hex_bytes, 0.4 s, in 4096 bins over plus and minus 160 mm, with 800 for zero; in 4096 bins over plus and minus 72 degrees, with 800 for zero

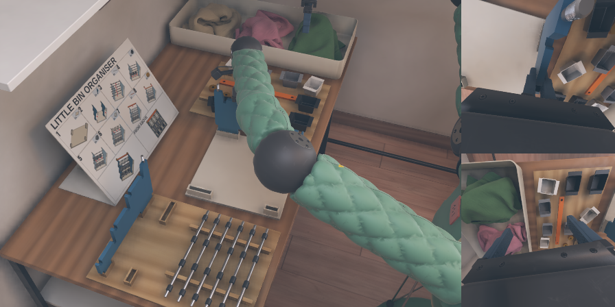R 243 845 1392, 0 100 0, -18 0 -98, 110. L 39 974 1093, 0 100 0, 31 0 95, 10. Camera 1105, 0 73 69, 100 0 0

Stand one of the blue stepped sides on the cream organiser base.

8008008008008008000007FE801882800800800FFF
